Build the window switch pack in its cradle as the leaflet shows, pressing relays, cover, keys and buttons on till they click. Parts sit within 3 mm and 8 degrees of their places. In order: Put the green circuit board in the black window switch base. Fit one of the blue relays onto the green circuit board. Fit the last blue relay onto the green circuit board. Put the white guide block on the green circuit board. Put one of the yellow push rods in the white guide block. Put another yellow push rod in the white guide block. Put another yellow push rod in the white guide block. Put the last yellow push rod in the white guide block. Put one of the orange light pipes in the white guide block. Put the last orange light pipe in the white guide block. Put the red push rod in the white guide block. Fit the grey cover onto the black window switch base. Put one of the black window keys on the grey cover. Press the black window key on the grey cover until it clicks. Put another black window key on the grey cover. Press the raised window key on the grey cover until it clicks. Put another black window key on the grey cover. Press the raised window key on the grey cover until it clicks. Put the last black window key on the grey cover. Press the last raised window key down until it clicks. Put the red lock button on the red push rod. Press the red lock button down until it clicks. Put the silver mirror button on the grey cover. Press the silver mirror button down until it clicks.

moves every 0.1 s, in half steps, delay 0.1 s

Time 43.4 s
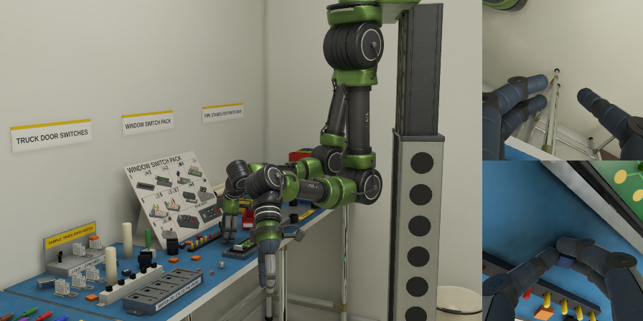C509 R487638679488599491529495404003t500488646i512503645m488513647e576577705 L515623540500600500504500400029t500524645i512477646m488477646e581579611

hold
R502500502
hold
hold
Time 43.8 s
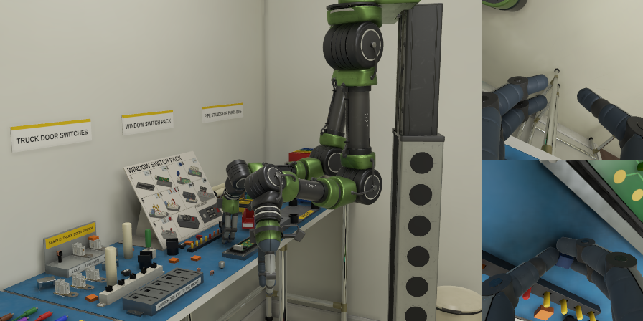C509 R487638679488599491529495404003t500488646i512503645m488513647e576577705 L515623540500600500504500400029t500524645i512477646m488477646e581579611

hold
R502498500m500493497
Rt500502499m500497499
Rt500499500i500501500m500501500
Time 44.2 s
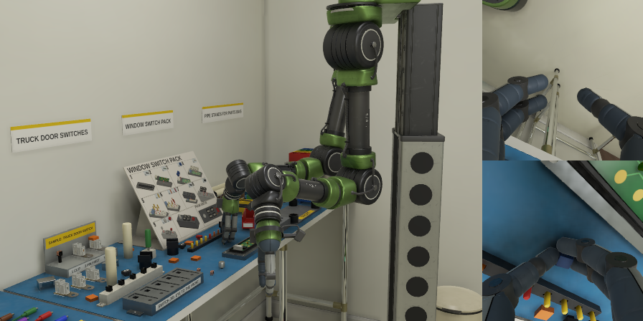C509 R487638679488599491529495404003t500488646i512503645m488513647e576577705 L515623540500600500504500400029t500524645i512477646m488477646e581579611

Rt500498500i500502500m500502500
Rt500497500i500504500m500503500
Rt500496500i500505500m500504500
Rt500494500i500511501m500506500
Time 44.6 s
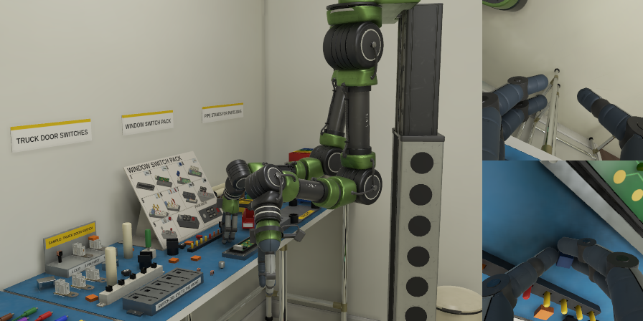C509 R487638679488599491529495404007t500486646i512505644m488516647e576577705 L515623540500600500504500400029t500524645i512477646m488477646e581579611

Ri500511502m500502500
Ri500509502
Ri500505501
R502498502
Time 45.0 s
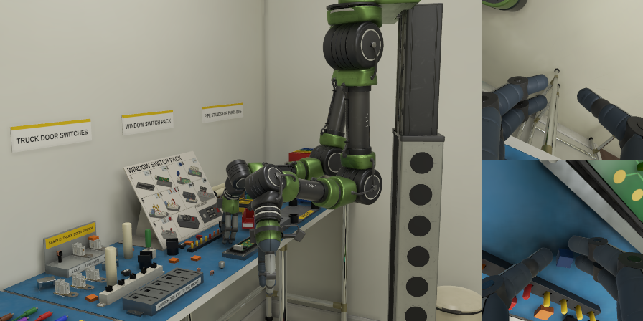C509 R487638679488599491529495404020t500481646i512515646m488520647e576577705 L515623540500600500504500400029t500524645i512477646m488477646e581579611

R500484500
R498468500500496500500t500501500m500499500
R498468500496486501500
R498478502491474503500
